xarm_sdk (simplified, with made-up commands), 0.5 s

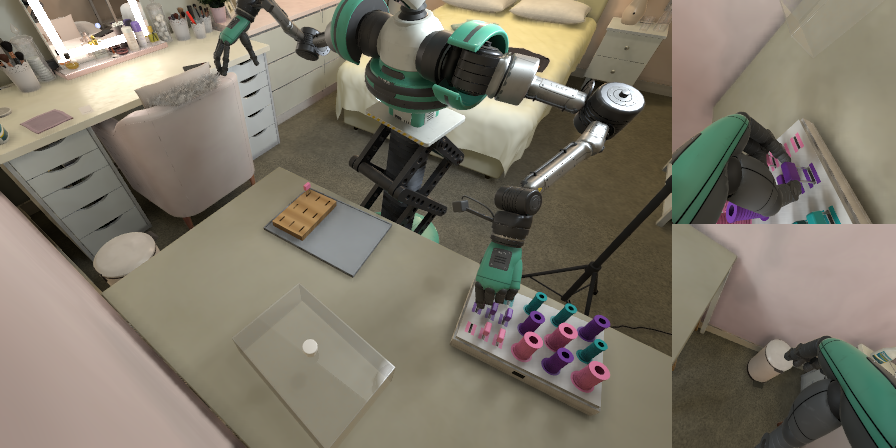R 382 -404 307, 0 0 -100, 100 0 0, 96, tips 15 -12 123, 21 106 124, 4 106 125, -13 107 122, -28 104 102. L 351 552 91, -8 17 -98, -94 -35 2, 11, tips 15 -28 124, 16 -63 125, 7 -45 63, -10 -43 56, -22 -41 51. Base. Camera 823 643 719, -42 -54 -73, -78 63 -2
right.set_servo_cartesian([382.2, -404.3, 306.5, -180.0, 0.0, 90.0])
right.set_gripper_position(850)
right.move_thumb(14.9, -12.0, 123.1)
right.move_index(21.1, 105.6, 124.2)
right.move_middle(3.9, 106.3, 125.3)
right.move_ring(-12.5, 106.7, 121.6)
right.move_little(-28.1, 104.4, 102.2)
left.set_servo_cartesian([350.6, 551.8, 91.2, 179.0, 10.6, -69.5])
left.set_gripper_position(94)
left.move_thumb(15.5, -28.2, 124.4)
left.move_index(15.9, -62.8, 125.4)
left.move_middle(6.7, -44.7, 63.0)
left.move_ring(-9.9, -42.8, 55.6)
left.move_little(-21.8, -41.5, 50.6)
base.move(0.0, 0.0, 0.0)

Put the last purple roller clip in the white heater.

right.set_servo_cartesian([382.3, -404.4, 306.4, -180.0, 0.0, 90.0])
left.set_servo_cartesian([350.6, 551.0, 73.2, 179.0, 10.6, -69.5])
left.set_gripper_position(0)
left.move_thumb(17.0, -42.2, 120.9)
left.move_index(17.8, -48.7, 121.1)
left.move_middle(6.7, -44.8, 63.0)
left.move_ring(-10.0, -43.0, 55.2)
left.move_little(-21.4, -41.5, 50.7)
